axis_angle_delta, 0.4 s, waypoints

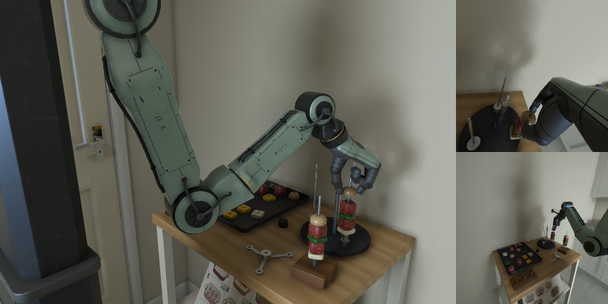R 581 -182 186, 11 13 -98, 75 -67 -1, 19, tips 20 29 148, 20 80 150, 8 53 80, -13 51 71. Base. Camera -253 -614 584, 65 69 -32, 73 -69 -1

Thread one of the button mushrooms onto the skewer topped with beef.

position: 0.0 0.0 -2.1; rotation: -0.39 -0.88 -0.27 0.3; gripper: 0.3; thumb: 0.1 0.6 -0.1; index: 0.0 -0.4 -0.1; middle: 0.0 0.0 0.0; ring: 0.0 -0.1 0.1
base: 0.1 0.0 0.0
